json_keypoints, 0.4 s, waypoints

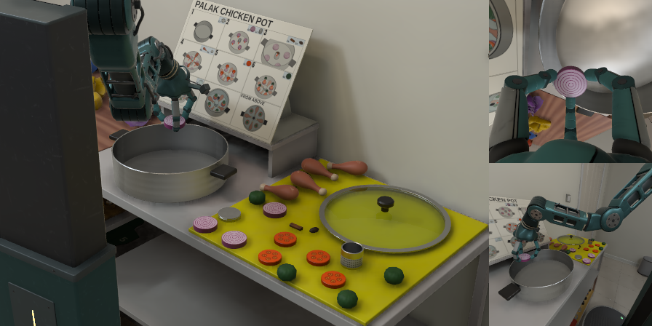R 589 241 123, 15 11 -98, -94 32 -11, 51, tips 0 -33 152, 29 17 152, -30 17 152. Base. Camera -947 -932 978, 76 47 -46, 53 -85 1
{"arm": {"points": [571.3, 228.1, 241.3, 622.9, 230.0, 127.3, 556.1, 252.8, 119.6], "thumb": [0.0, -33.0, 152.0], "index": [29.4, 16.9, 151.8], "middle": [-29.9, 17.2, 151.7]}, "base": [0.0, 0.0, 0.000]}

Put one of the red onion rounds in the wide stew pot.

{"arm": {"points": [564.2, 236.1, 181.6, 608.8, 240.5, 66.7, 556.0, 258.5, 60.7], "thumb": [0.0, -27.8, 150.1], "index": [21.4, 12.1, 148.9], "middle": [-22.0, 12.9, 148.8]}}
